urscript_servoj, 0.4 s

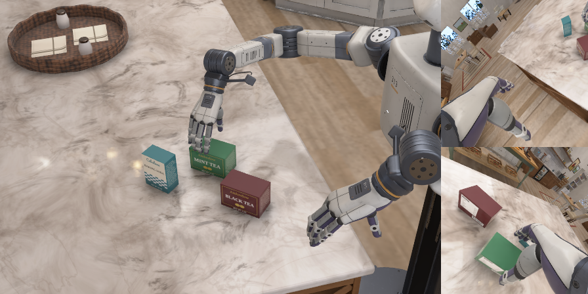R joints 63 55 -56 97 86 -67 -17, 580 -233 1024, 0 0 -100, 62 79 0, 95, tips 15 -8 124, 21 102 125, 4 102 126, -12 103 122, -28 101 104. L joints 123 83 -88 107 -81 86 -169, 460 400 1252, 0 0 -100, -96 29 0, 96, tips 15 12 123, 21 -106 124, 4 -106 125, -13 -107 122, -28 -104 102. Torso joints 736. Camera 833 1087 2072, -16 -76 -63, -97 24 -4
servoj([1.1053, 0.9529, -0.9774, 1.6890, 1.5071, -1.1760, -0.2935]) # right
rq_move(2) # right
set_thumb([0.015, -0.008, 0.124]) # right
set_index([0.021, 0.102, 0.125]) # right
set_middle([0.004, 0.102, 0.126]) # right
set_ring([-0.012, 0.103, 0.122]) # right
set_little([-0.028, 0.101, 0.104]) # right
servoj([2.1554, 1.4447, -1.5329, 1.8737, -1.4162, 1.4990, -2.9574]) # left
rq_move(0) # left
set_thumb([0.015, 0.012, 0.123]) # left
set_index([0.021, -0.106, 0.124]) # left
set_middle([0.004, -0.106, 0.125]) # left
set_ring([-0.013, -0.107, 0.122]) # left
set_little([-0.028, -0.104, 0.102]) # left
set_torso([0.736])

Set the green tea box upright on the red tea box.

servoj([1.0752, 0.9521, -0.9833, 1.6800, 1.4996, -1.1481, -0.3194]) # right
rq_move(9) # right
set_thumb([0.015, -0.005, 0.124]) # right
set_index([0.021, 0.099, 0.125]) # right
set_middle([0.004, 0.103, 0.126]) # right
set_ring([-0.012, 0.099, 0.122]) # right
set_little([-0.028, 0.099, 0.105]) # right
servoj([2.1555, 1.4437, -1.5330, 1.8733, -1.4164, 1.4995, -2.9573]) # left
